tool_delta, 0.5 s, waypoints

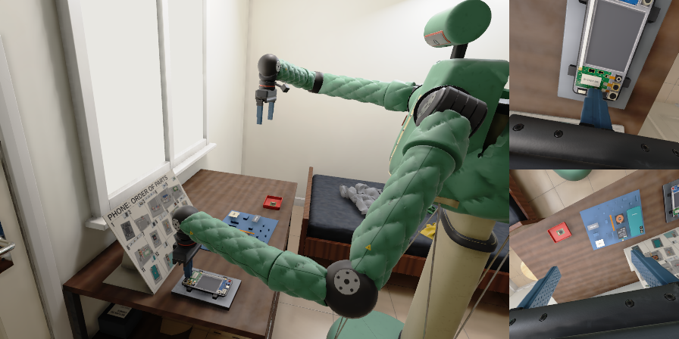R 57 217 1156, 0 100 0, -41 0 -91, 110. L -182 676 749, 0 100 0, -27 0 -96, 0. Camera 720, 2 36 93, 100 -6 0

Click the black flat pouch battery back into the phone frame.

R500500499 L501478481500499508500
